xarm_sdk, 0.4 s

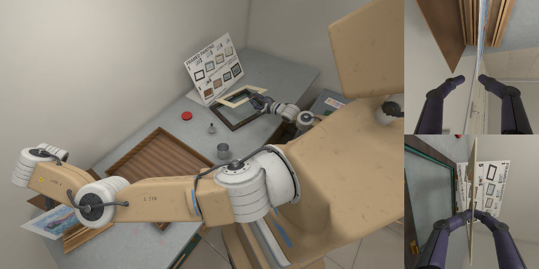R 580 -104 138, 92 29 -25, 25 4 97, 0, tips 0 -5 145, 0 7 146. L 336 830 253, 5 58 -82, -96 -19 -19, 25, tips 0 21 146, 0 -20 146. Base. Camera -98 384 872, 60 -17 -78, -36 -93 -7
right.set_servo_cartesian([580.1, -103.9, 138.1, 104.7, -2.0, 107.0])
right.set_gripper_position(0)
right.move_thumb(0.0, -5.0, 145.0)
right.move_index(0.0, 7.4, 146.2)
left.set_servo_cartesian([335.6, 830.0, 253.2, -166.6, 33.0, -71.2])
left.set_gripper_position(168)
left.move_thumb(0.0, 21.0, 145.7)
left.move_index(0.0, -20.5, 146.5)
base.move(0.0, 0.0, 0.0)

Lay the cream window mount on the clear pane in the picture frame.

right.set_servo_cartesian([582.6, -103.6, 118.3, 109.4, -1.2, 106.9])
right.set_gripper_position(2)
right.move_thumb(0.0, 22.1, 127.9)
right.move_index(0.0, -34.6, 114.1)
left.set_servo_cartesian([335.8, 830.1, 253.2, -166.6, 33.0, -71.2])
left.set_gripper_position(170)
left.move_index(0.0, -20.6, 146.5)
base.move(0.0, -0.1, 0.0)
